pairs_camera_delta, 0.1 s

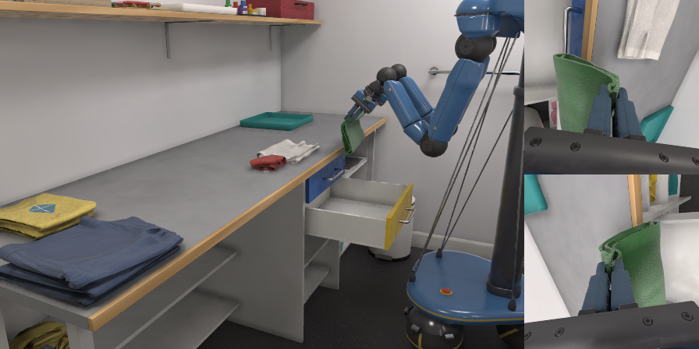R 457 -289 2062, -55 66 50, 70 70 -15, 8. L 361 -232 1883, -55 66 51, -70 -70 15, 10. Base. Camera 1273, -2 -96 -29

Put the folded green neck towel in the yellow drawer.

R: position x=+4 y=+37 z=-12 rotation rx=-1.2 ry=+0.7 rz=-2.2 grip=-3 | L: position x=+4 y=+36 z=-12 rotation rx=-1.3 ry=+0.6 rz=-1.7 grip=-5 | base forward=+0 left=+0 turn_left=+0.0
